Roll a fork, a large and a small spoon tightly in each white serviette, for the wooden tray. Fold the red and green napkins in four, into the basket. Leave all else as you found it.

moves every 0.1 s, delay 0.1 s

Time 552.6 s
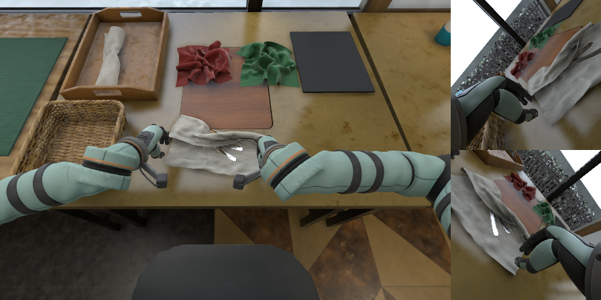C562 R528623306500600501500499600015t513526603i518553605m504554605e602589282 L467622314503599514484514402019t513476604i518445605m503445605e392589260 E500552

R499502495501499500500 L505503493497500500500
R499503495502499500500 L505504493497500500500
R500503495e500500500 L506504493497500501500
R500502496501500500500 L506503494497500501500
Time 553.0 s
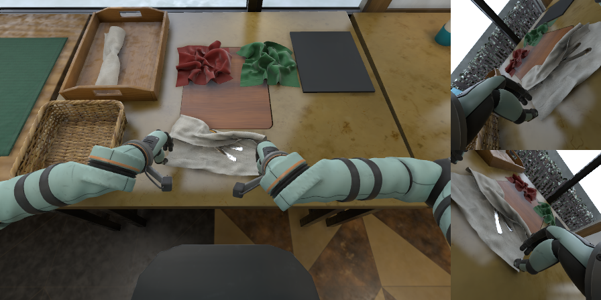C562 R528624305500600504499496600019t513524604i517555606m504555605e602590282 L470624311502600509484509402019t513476604i518445605m503445605e395591261 E500552

R500501497
hold
hold
R500501499 L501502498500499500500
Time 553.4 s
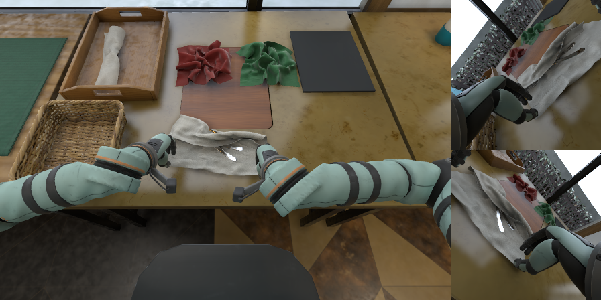C562 R527625304500600504499496600019t513524604i517555606m504555605e602590281 L471625310502600507484507402019t513476604i518445605m503445605e395592261 E500552

R500504498 L501506497500498500500
R500506498 L501507497500497500500
R500506498 L502507497500497500500
R500506498501499500500 L501506497501497500500
